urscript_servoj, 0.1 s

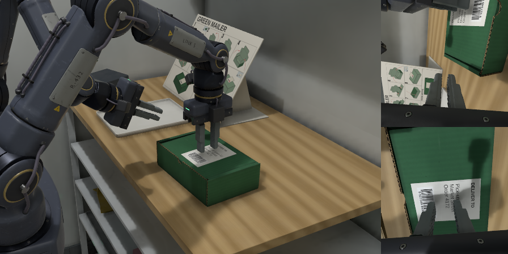R joints -23 42 -13 82 -13 62 -76, 531 -115 895, 0 0 -100, 100 9 0, 28. L joints -54 35 -5 127 73 -56 -130, 447 3 950, 88 7 -47, -47 -4 -88, 8. Torso joints 447. Base. Camera 17 -1002 1411, 42 80 -42, 89 -46 0
servoj([-0.4026, 0.7318, -0.2290, 1.4270, -0.2182, 1.0814, -1.3228]) # right
rq_move(190) # right
servoj([-0.9350, 0.6113, -0.0866, 2.2159, 1.2796, -0.9771, -2.2708]) # left
rq_move(236) # left
set_torso([0.447])
set_base([0.000, 0.000, 0.0000])

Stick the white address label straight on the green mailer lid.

servoj([-0.4035, 0.7234, -0.2307, 1.4930, -0.2250, 1.0275, -1.3097]) # right
servoj([-0.9353, 0.6163, -0.0871, 2.2120, 1.2819, -0.9787, -2.2713]) # left
rq_move(234) # left
set_base([0.000, 0.000, -0.0004])
